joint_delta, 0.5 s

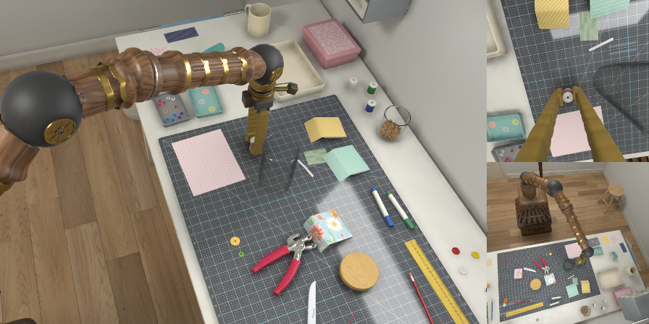R joints -20 54 61 0 64 -158, 1068 380 38, 0 0 -100, -4 -100 0, 24. Camera 685 -383 1167, 24 52 -82, 94 -34 5

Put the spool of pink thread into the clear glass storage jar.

R500487488500525509494
